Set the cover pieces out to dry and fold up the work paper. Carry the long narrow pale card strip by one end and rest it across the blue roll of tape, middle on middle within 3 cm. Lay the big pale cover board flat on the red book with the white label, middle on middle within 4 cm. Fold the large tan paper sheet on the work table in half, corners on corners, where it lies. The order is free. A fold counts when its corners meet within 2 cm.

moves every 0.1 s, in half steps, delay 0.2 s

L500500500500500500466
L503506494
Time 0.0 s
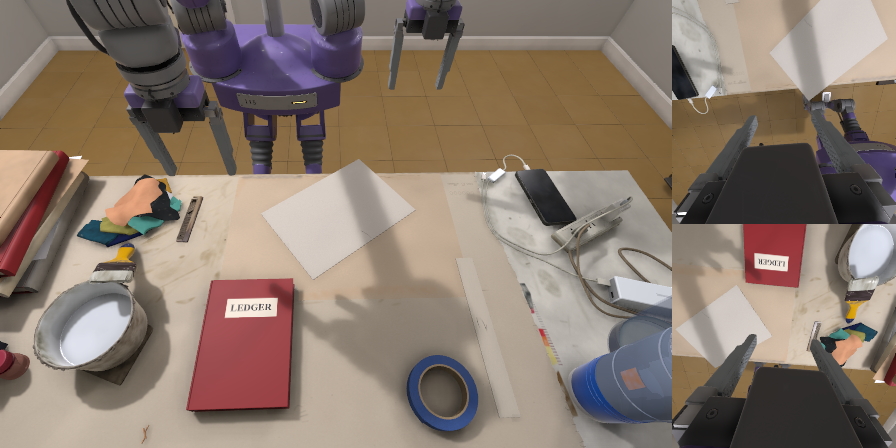C556 R453596340500600500400500498080e426527440 L543596395500600500400500498080e500514488

L508514485
L517530467
L525546449
L532556436
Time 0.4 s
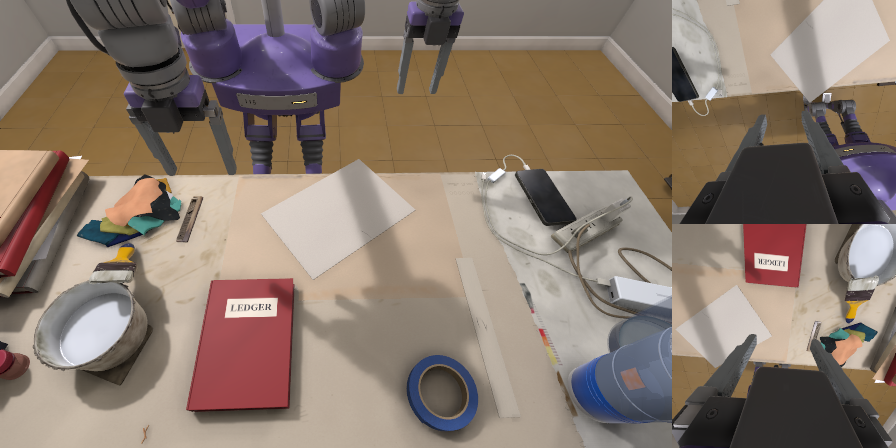C556 R453596340500600500400500498080e426527440 L544599392500600500400500498046e502514484

L534560431
L536562430500498500500
L534564431
L536564430
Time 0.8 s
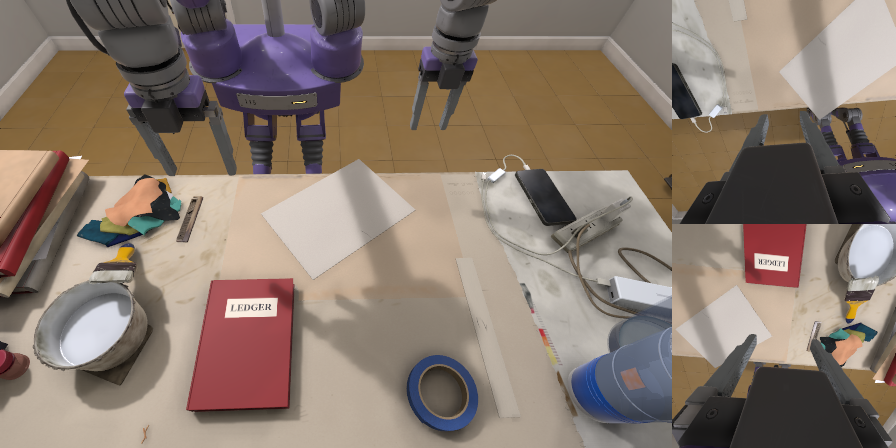C556 R453596340500600500400500498080e426527440 L551612378500600500400500497046e510516466

L536562430
L536562430
L534562431
L534562431
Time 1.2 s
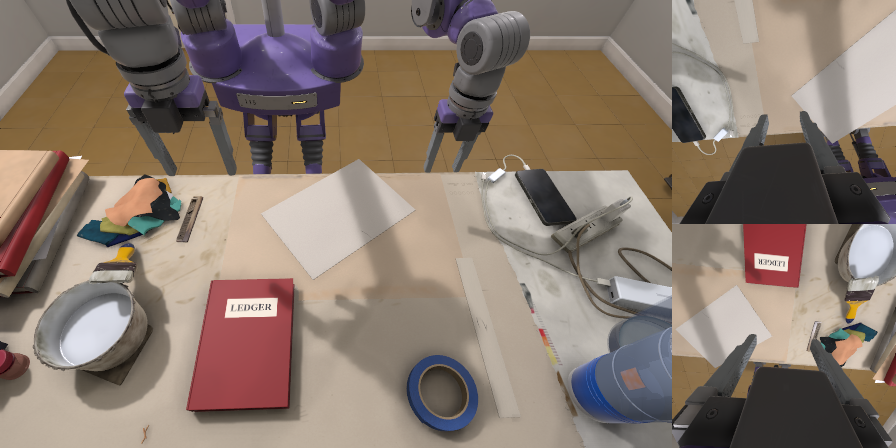C556 R453596339500600500400500498080e426527440 L559625363500600501400500497046e518524448

L534562431
L536562430499498498500
L536562430
L534560431
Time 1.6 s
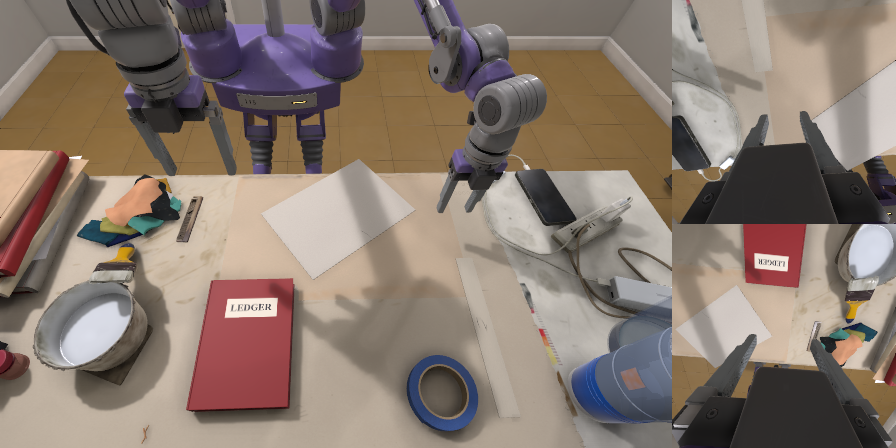C556 R453596339500600500400500498080e426527440 L567639348500600501400500496046e526536433

L533558433
L526548446
L519534463
L510518481
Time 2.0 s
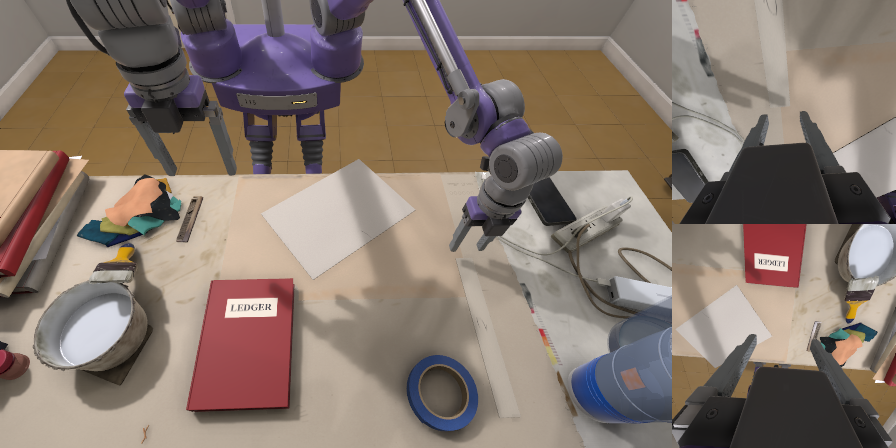C556 R453596339500600500400500498080e426527440 L573651334500600501400500496046e532552421

hold
hold
L500500500498500501494
L501502497
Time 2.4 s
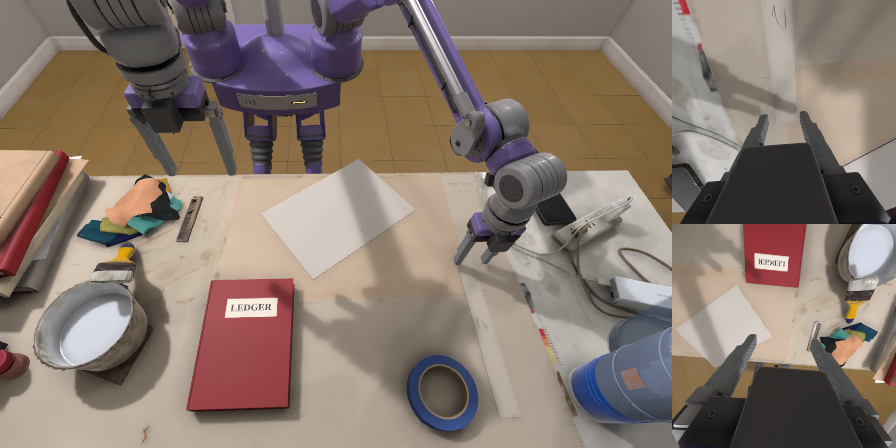C556 R453596340500600500400500498080e426527440 L575653332500600500400500496046e533555419

L501506493501500502500
L500508491500500504500
L499508494
L501508497
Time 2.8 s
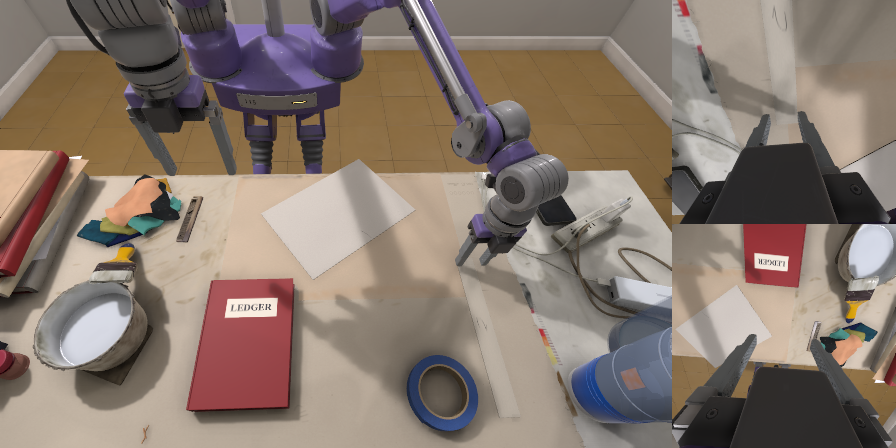C556 R453596339500600500400500498080e426527440 L575654330499600500400499496040e534557418

L500510500
L500512500
L500512500
L500512500
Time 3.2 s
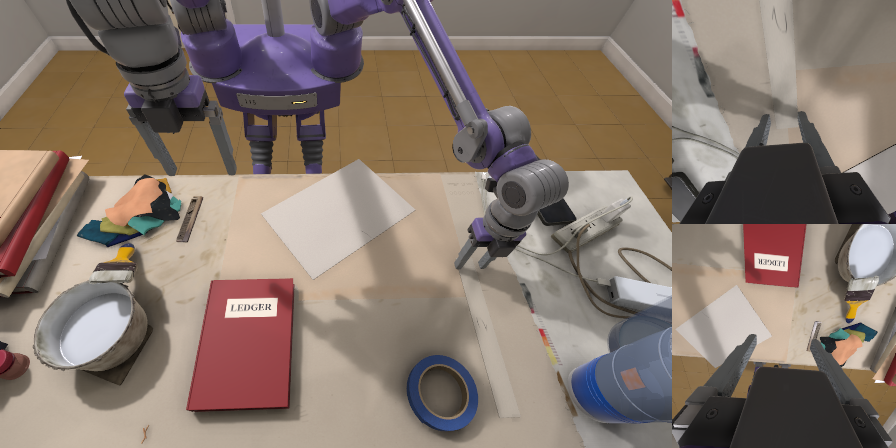C556 R453596340500600500400500498080e426527440 L575656330498600500400498496040e534558418

L500510500
L500500500
hold
hold
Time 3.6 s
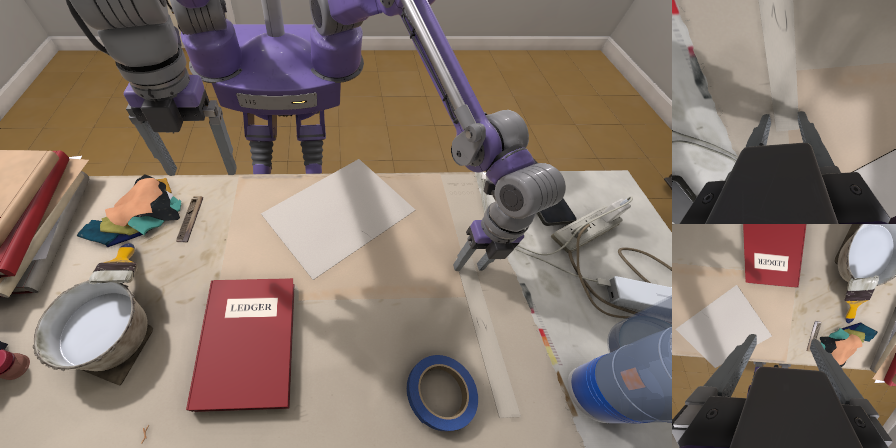C556 R453596340500600500400500498080e426527440 L575657330498600500400498496040e534559417

hold
hold
hold
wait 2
L500498500
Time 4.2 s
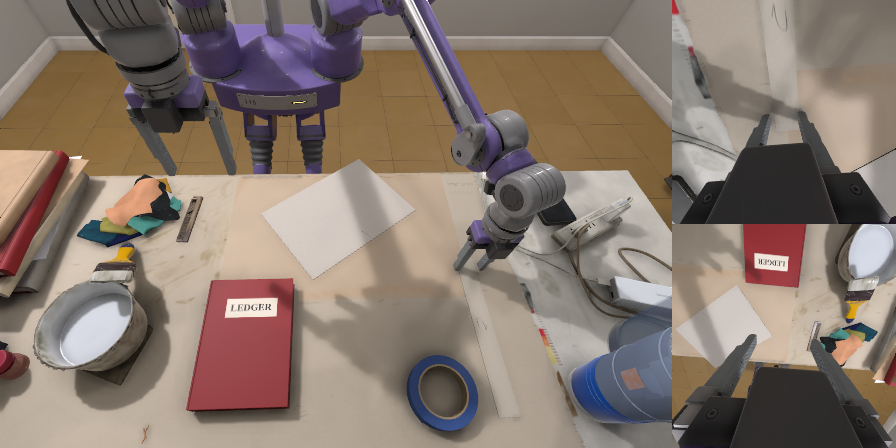C556 R453596340500600500400500498080e426527440 L575657330498600500400498496040e534559417

hold
L497498504
L494498505
hold
L498502501
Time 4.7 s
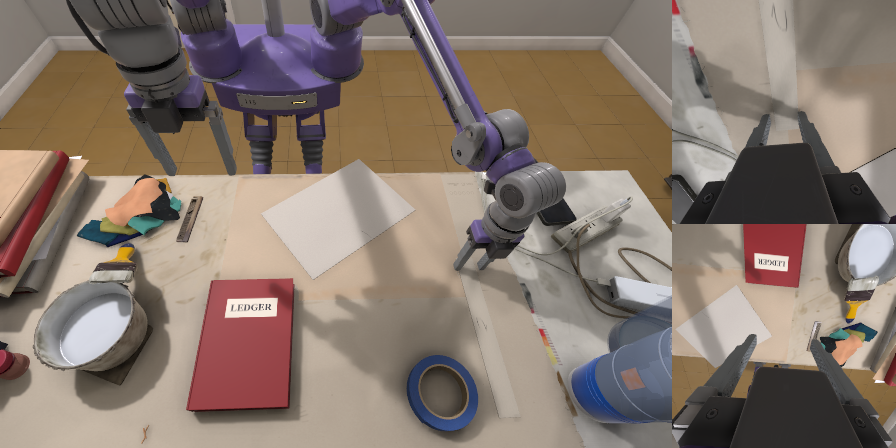C556 R453596339500600500400500498080e426527440 L575657331498600500400498496040e534557418

L500504500
L500504500
L500504500
L500504500
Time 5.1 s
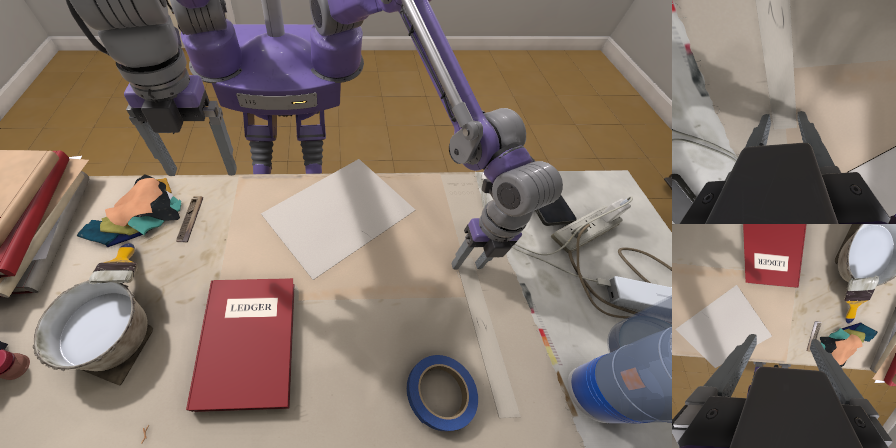C556 R453596339500600500400500498080e426527440 L574657331498600500400498496040e534557418

L500506500
L500508500
L500500500
hold
hold
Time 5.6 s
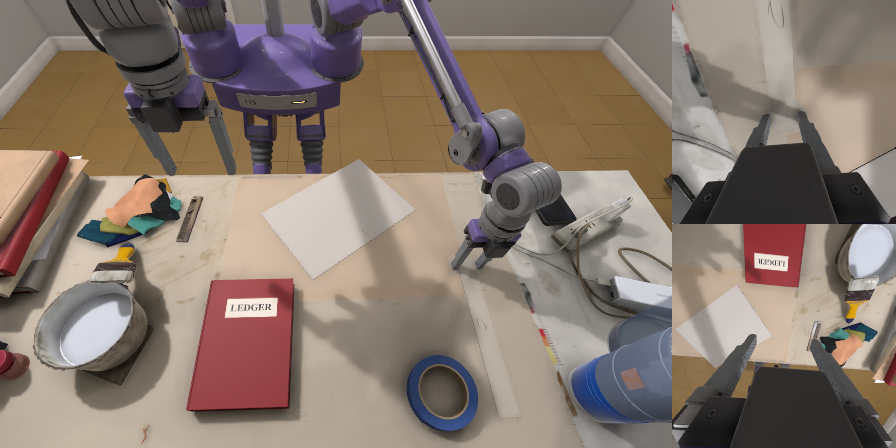C556 R453596340500600500400500498080e426527440 L574658331498600500400498496040e534558418

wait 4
L500502500
L500502500500502500485
hold
hold
hold
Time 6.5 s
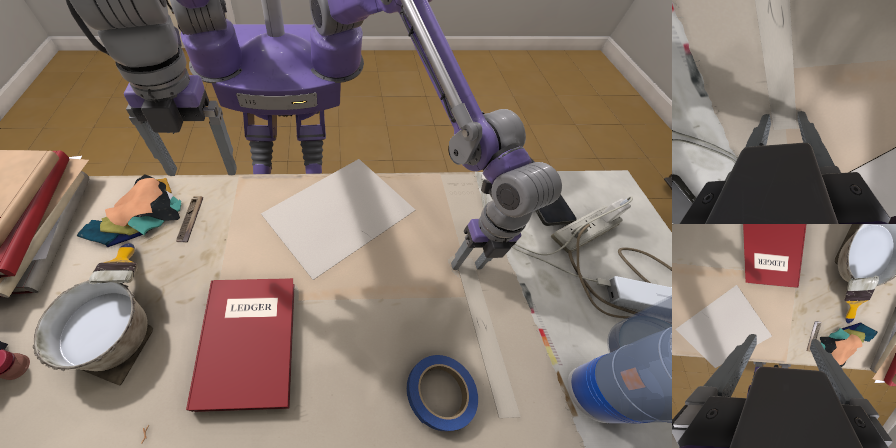C556 R453596340500600500400500498080e426527440 L574658331498600500400498497040e534558418

hold
L500494500
L500486500
L499470498499500498500
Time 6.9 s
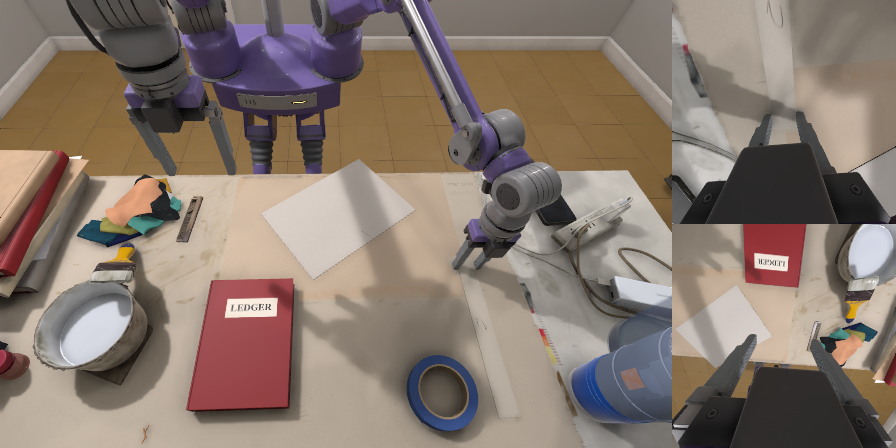C556 R453596340500600500400500498080e426527440 L574657331498600500400498497035e534557418

L497456495496500497500
L495454494495500498500
L493460495495500498500
L494476497
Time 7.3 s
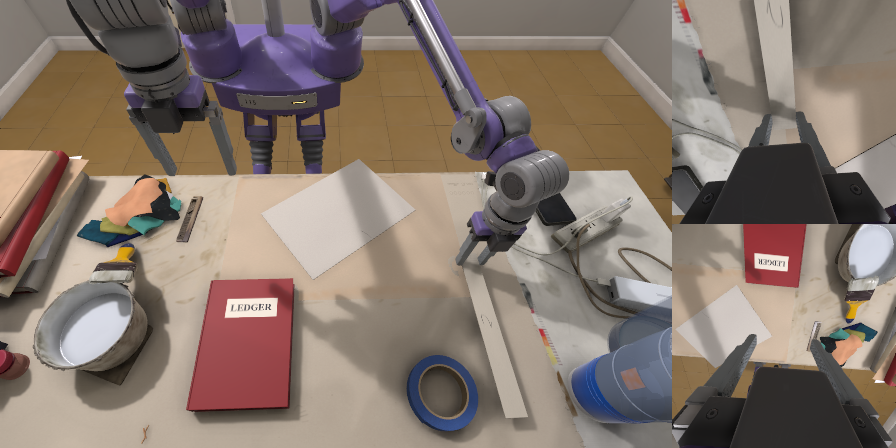C556 R453596340500600500400500498080e426527440 L573649330499600498400499497035e532553420

hold
hold
hold
L489500492499494498500
L476500479499488498500
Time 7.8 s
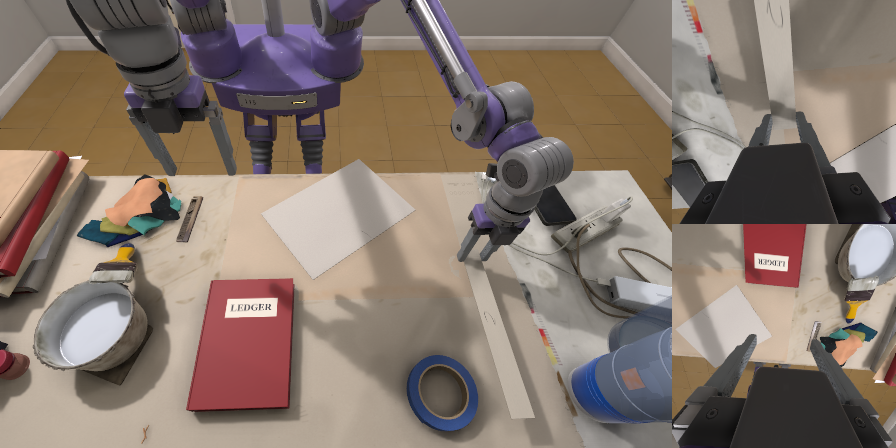C556 R453596339500600500400500498080e426527440 L573646330500600497400500497035e532551421

L454502463497482499500
L437502452497474499500
L426502444497470499500
L423502439495468498500
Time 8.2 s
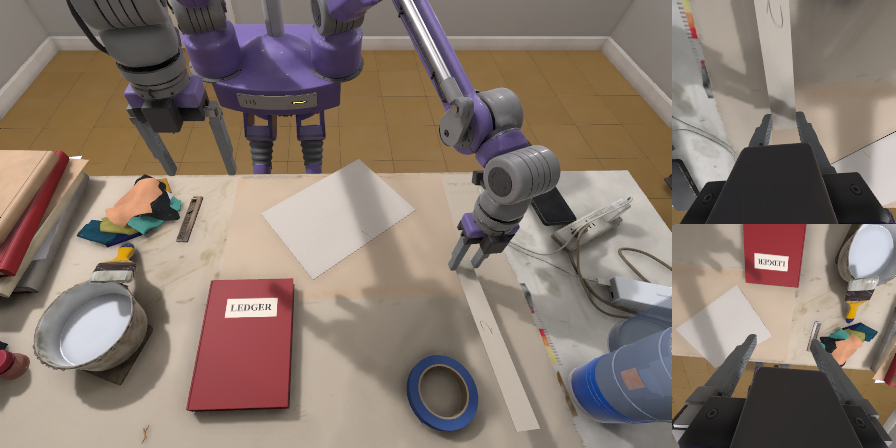C556 R453596339500600500400500498080e426527440 L564647323501600495401500483035e528553418

L423504439495466498500
L421504439496466500500
L421504439496468500500
L425504442495470498500
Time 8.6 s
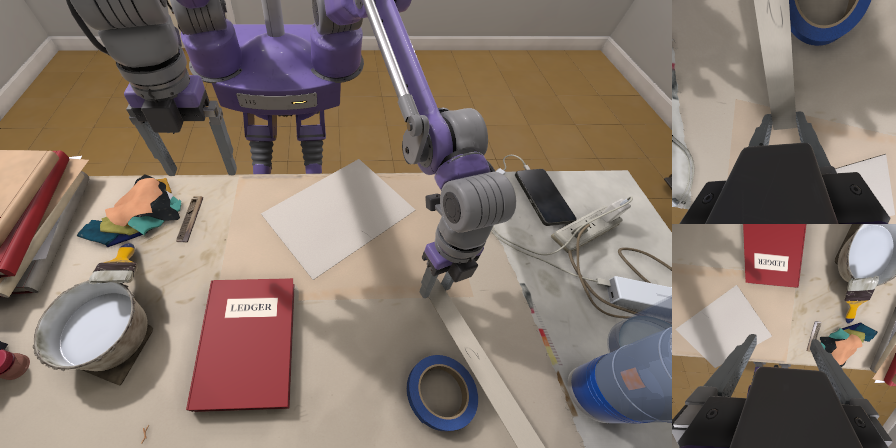C556 R453596340500600500400500498080e426527440 L547647309504600493408501460035e522561412

L436508450495474498500
L448512460497480499500
L466520473498488501500
L483524484
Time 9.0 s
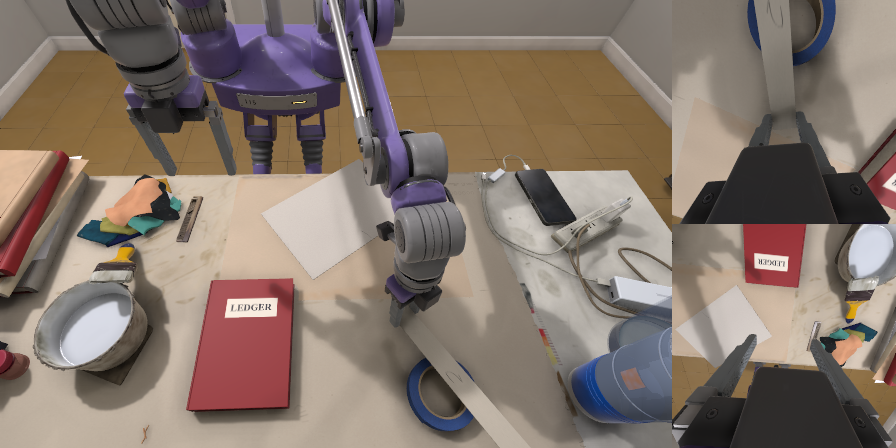C556 R453596340500600500400500498080e426527440 L533649299506599492418500443035e516573406

L492520493
L496512497500500500500
L499506498
L500502500
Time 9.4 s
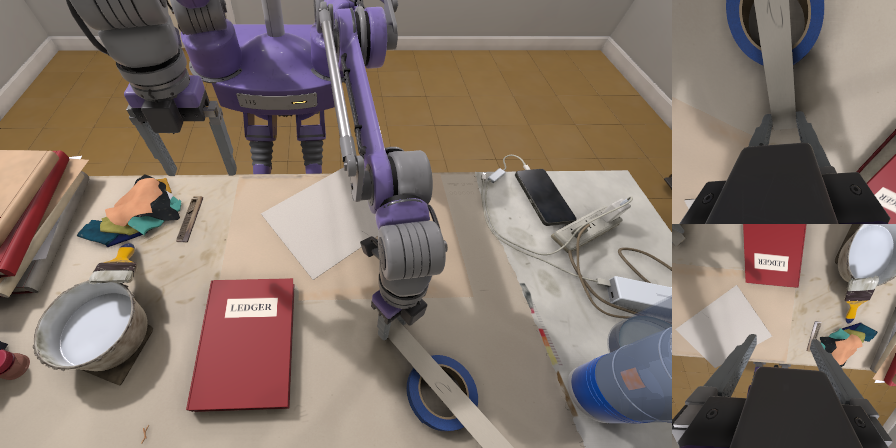C556 R453596340500600500400500498080e426527440 L531653296506599492419500441035e515578405

hold
hold
R502516499500496500470 L500500500500500500515
R504536495500490500500
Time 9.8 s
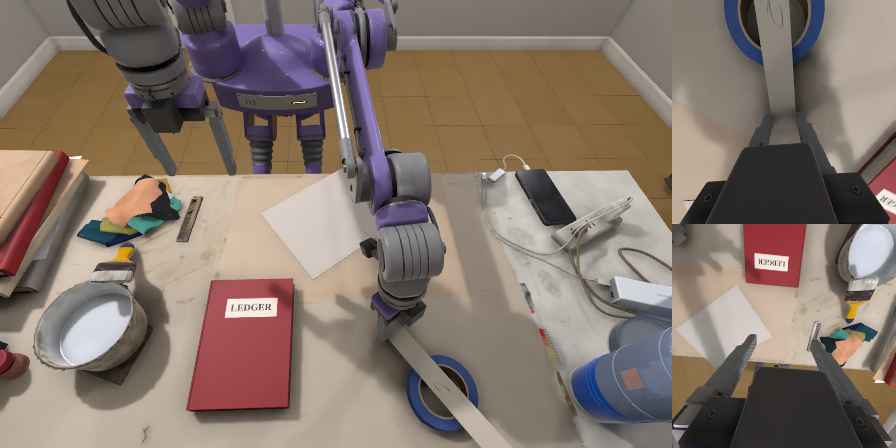C556 R453596340500600500400500498080e426527440 L530653296506599492419500441035e515579404

R509564491500482500500
R511588490500476500500 L500498500
R512602489500472500500 L497488504
R514606488500470500500 L496474509
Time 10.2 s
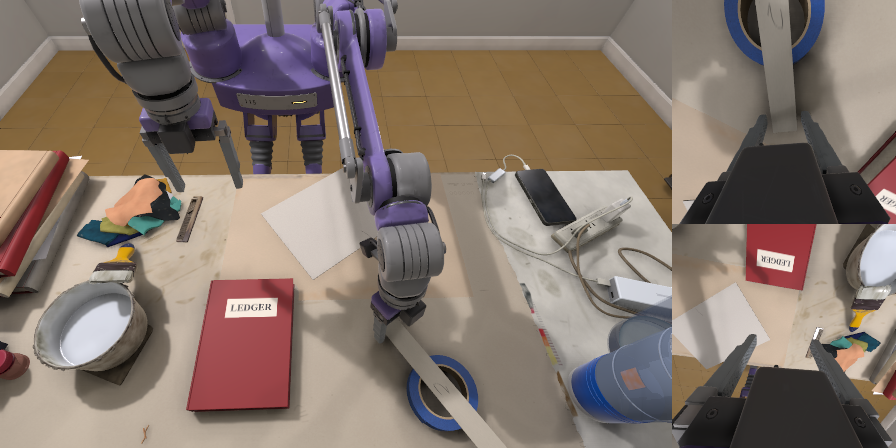C556 R455609338500600500401500486071e427529437 L530653296506599492419500441050e515579404

R513608486500470500500 L499458525
R513608486500470500500 L508452541
R512606489500472500500 L526468563503504501500
R512604492500474500500 L541488580505506502500
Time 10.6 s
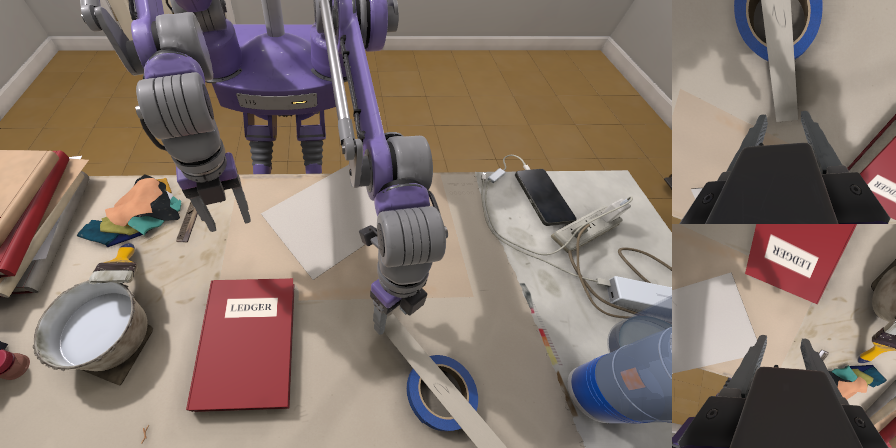C556 R457632335500600500407500464050e430535429 L531645301506599491419500441050e514566409

R508594494500482500500 L552500588506506503500
R504580495500490500500 L556504590506506503500
R501558497 L558506594506506503500
R500540500 L557508592506506503500
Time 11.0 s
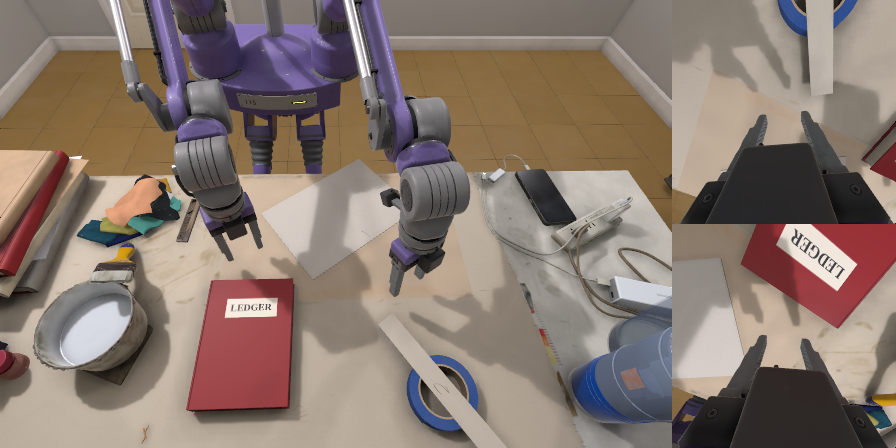C556 R459652334500600500413500451050e433544422 L541644319504600494417500445050e518549419

R500524500 L559508591506506503500
R500512500 L559508591505506502500
L553514585504506503500
L544522572504504503500
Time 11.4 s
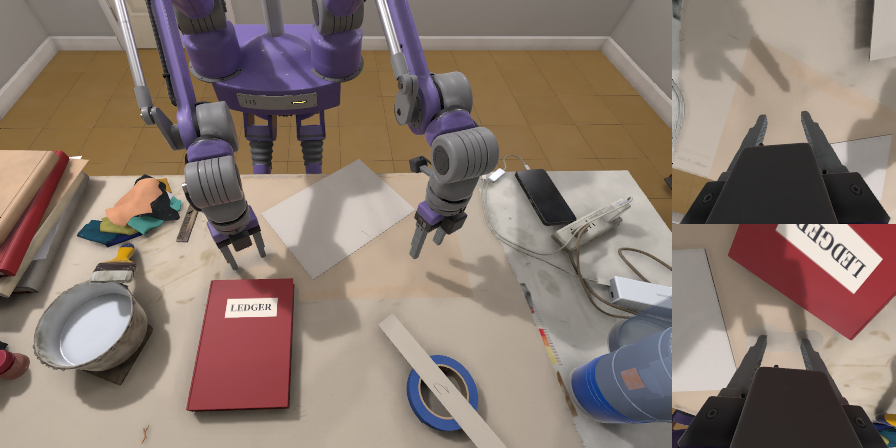C556 R459658334500600500413500451050e433546420 L553646339502600498414500449050e522539428

L532534549505502502500
L518546527504502500500
L507546510
L503536501
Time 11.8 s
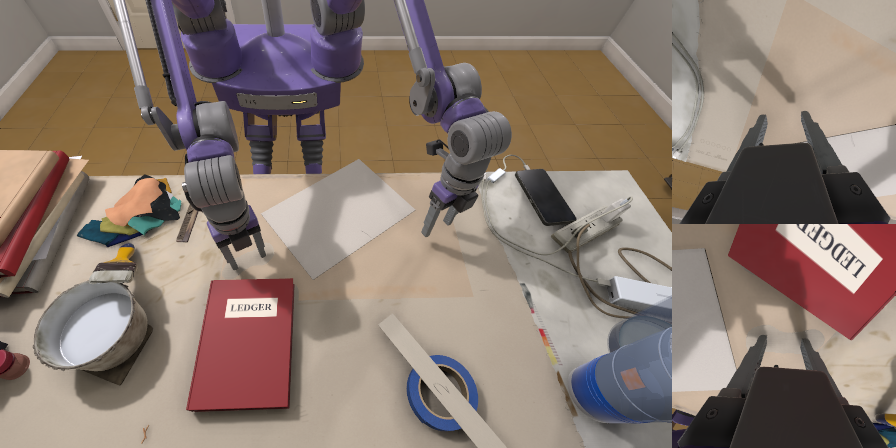C556 R459658334500600500413500451050e433546420 L560653351500600500413500451050e525538430

L502522499
L499512498
hold
L500508500
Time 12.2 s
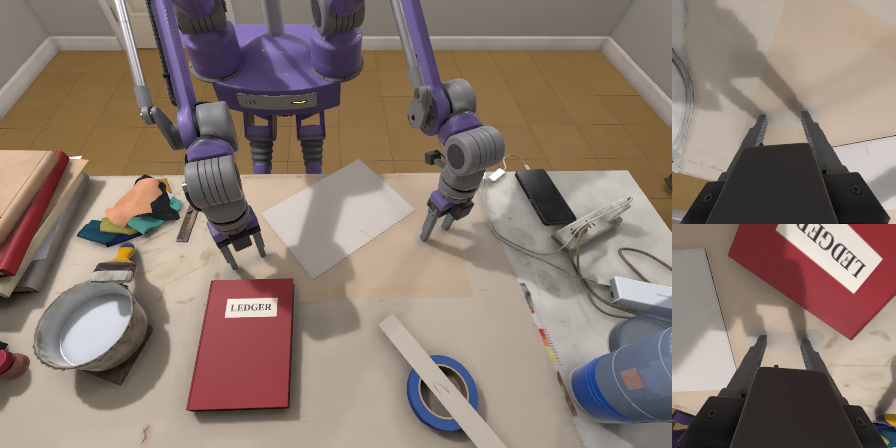C556 R459658334500600500413500451050e433546420 L560658351500600500413500451050e526540428

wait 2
R499506507500502500500 L499508498500502500500
R498506514500504500500 L499508498500506500500
R495506530503508501500 L498508496500510500500
R493506542503512501500 L497508495500512500500
R492506549500516500500 L495508494500514500500
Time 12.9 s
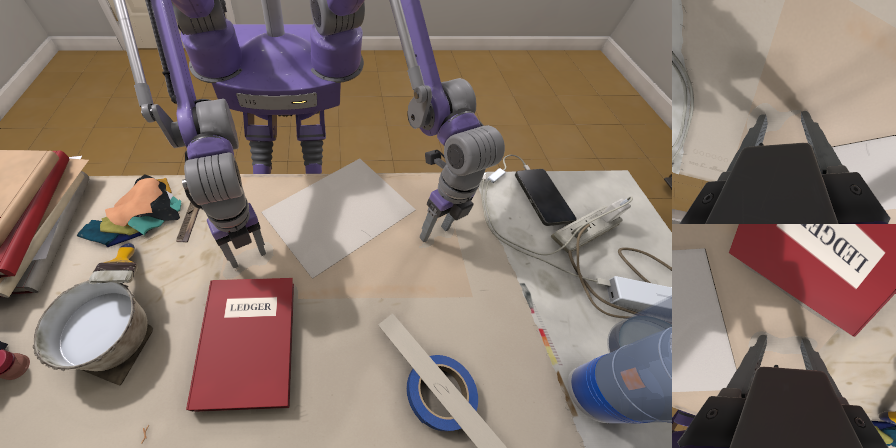C556 R459658337500600500411500454050e433544421 L560658351500600500411500454050e526540428

R492506554500516500500 L494508492500516500500
R492506554503516501500 L494508492500518500500
R494506553503516501500 L491508491500518500500
R494506553503516501500 L491508491500516500500
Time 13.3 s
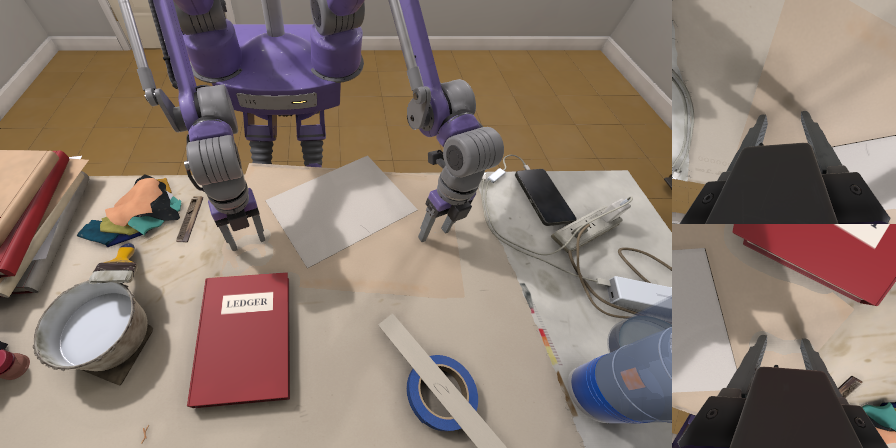C556 R457658347500600499407500464050e432538427 L560658350500600500407500464050e526540428

R495506555503516501500 L489508492500516500500
R495506555502516499500 L490508494500516500500
R495506552500516500500 L487508493500518500500
R498506553501516502500 L487508493500518500500
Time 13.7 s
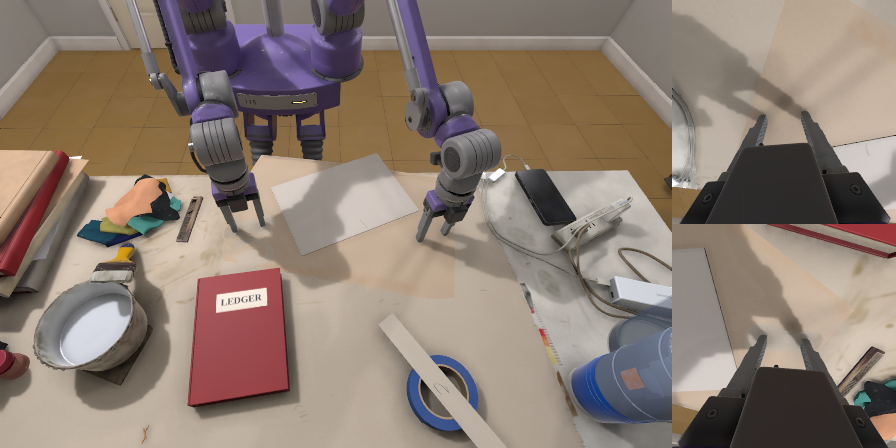C556 R456658358500600500403500475050e430533432 L558658349500600500403500475050e525541428

R498506553502516499500 L487508493500516500500
R500506552502516499500 L487508496500516500500
R500506552503516501500 L487508496500516500500
R500506552503516501500 L487508496500516500500
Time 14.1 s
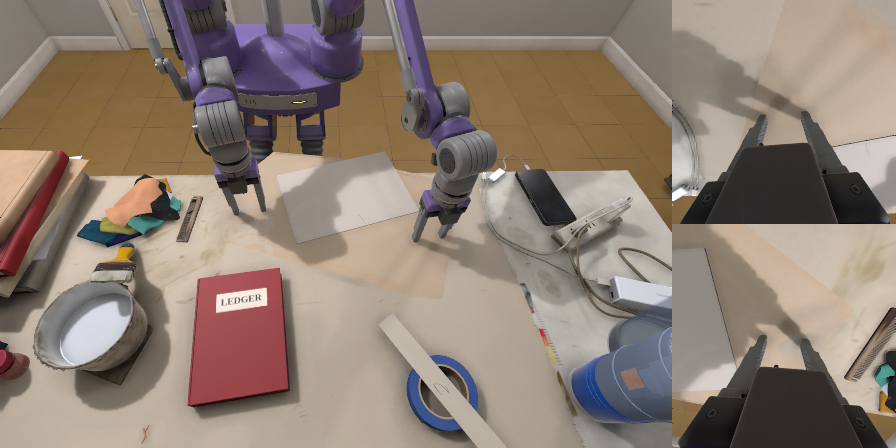C556 R455658369500600499401500486050e430529438 L556658349500600500401500486050e524541427

R500506547500514500500 L486508494500514500500
R501506536500510500500 L487508496500512500500
R501506524502508499500 L492508497500508500500
L495508498
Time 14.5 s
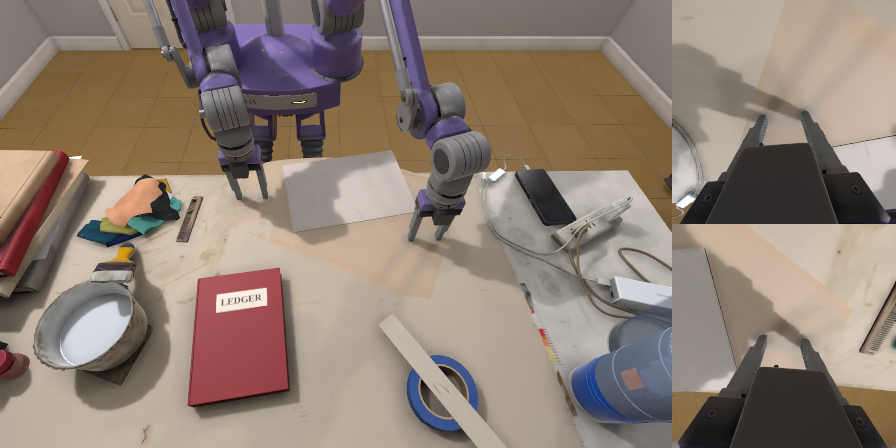C556 R455658378500600499400500496050e429526442 L554658348500600500400500496050e523540427

R500506504 L496508497500502500500
hold
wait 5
R500498500 L496498497
R501488502 L497488499
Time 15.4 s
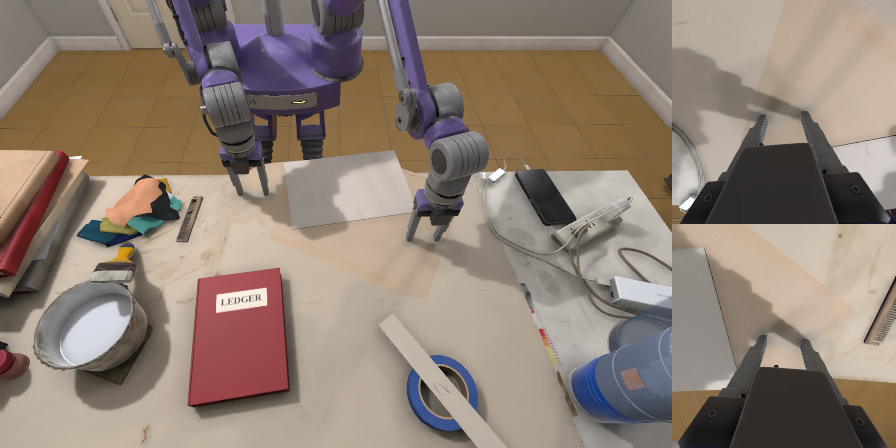C556 R455658380500600500400500497050e429526443 L553658348500600500400500497050e523540427

R503474505 L498476513
R508468512499498498500 L496470531499498503500
R516476521500496496500 L489476557500496504500
R524488528502494495500 L487488579500496504500
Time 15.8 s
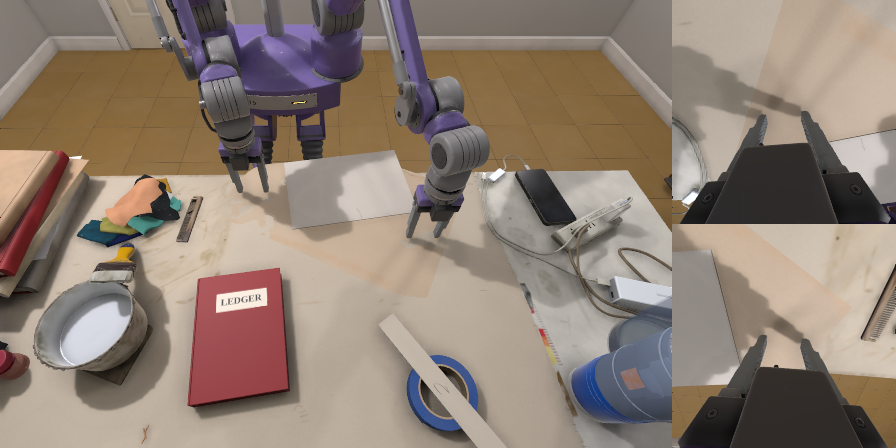C556 R456653381501600500400501497050e428523447 L552653351499600500400499497050e522537431

R527496531502494495500 L483496590498494505500
R529498534501494493500 L484498594499494507500
R529500534501494493500 L484498599501494506500
R529500534501494493500 L484498599501494506500
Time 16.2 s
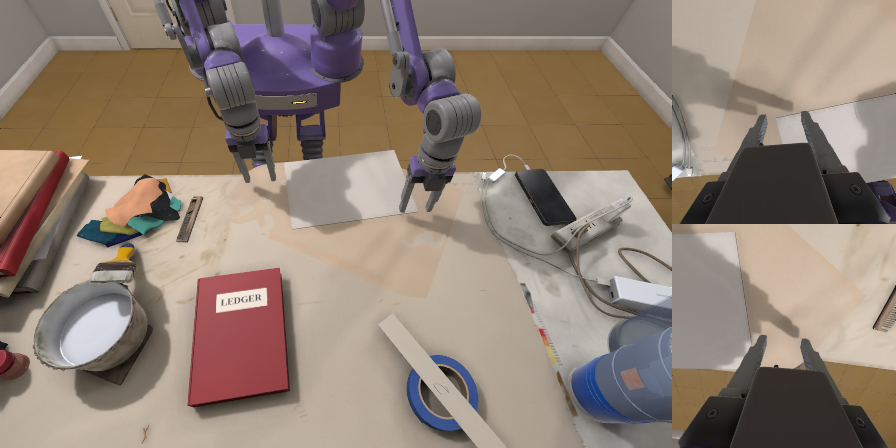C556 R462651387505600501400505493050e427521451 L549652369495600499400495493050e520528442

R529498534501494493500 L483498597501492506500
R529498534501494493500 L483500597500494509500
R528500533502494495500 L483500597500494509500
R529500534502492495500 L484498596501494506500
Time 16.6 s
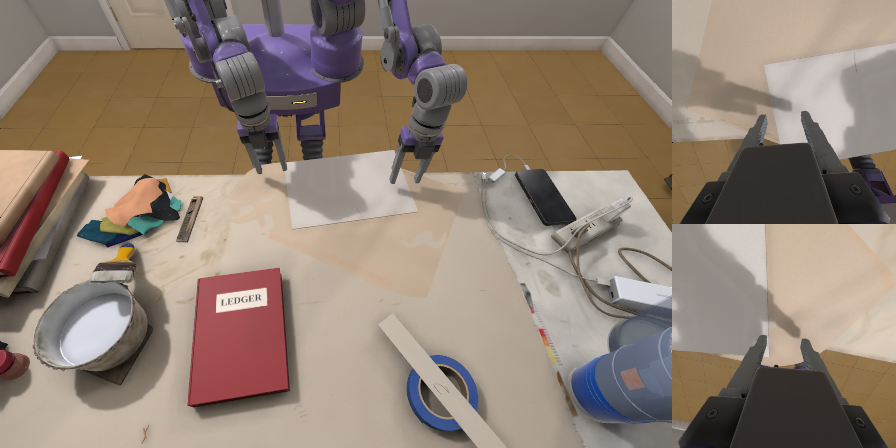C556 R468651395510600501401510488050e427520454 L545651390490600498401490488050e517521453

R528498533501492493500 L484498594501494506500
R525498530501494493500 L484500587501494506500
R518500522500496496500 L488500565
R515500515501498497500 L493500539501498502500
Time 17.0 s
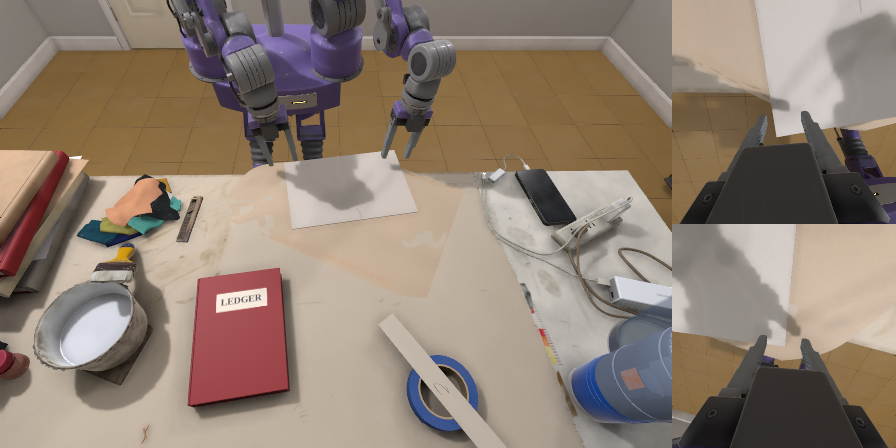C556 R474651402514599503402514483050e427519456 L542651410486599497402485484050e513517463

L497500520501498502500
hold
hold
hold
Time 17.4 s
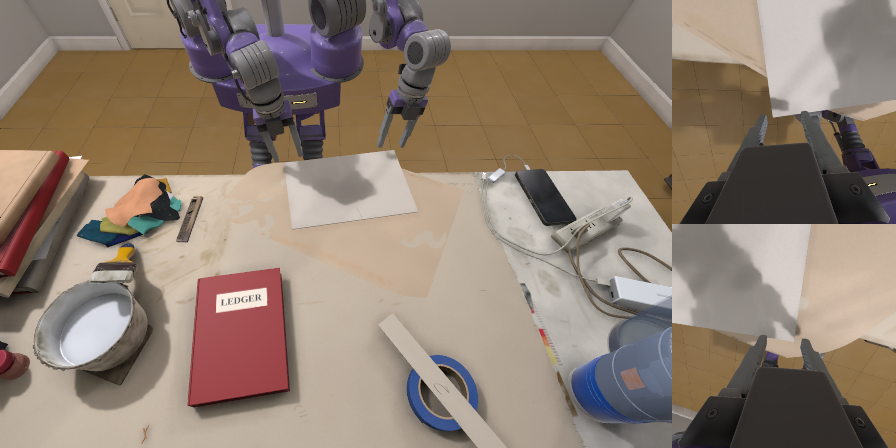C556 R476651404515599503403515482050e427519457 L541651415485599497403484482050e512516466

R503510501 L500510500
R504520503 L498520501
R504526500 L500524500
R504524500 L500524500
R503518501 L500518500
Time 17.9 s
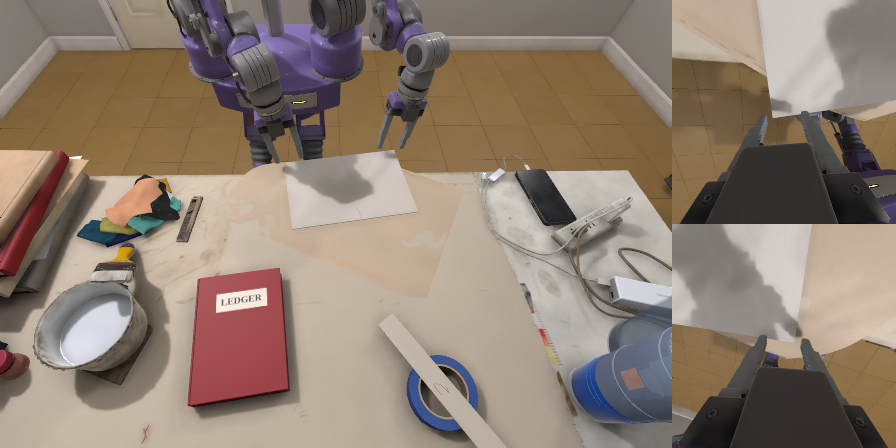C556 R476654404515599503403516483050e429520454 L541654416485599497403484482050e514518462

R503512501 L498512501
R507506501 L493506499
R514504502 L485504497
R518502504 L480502497
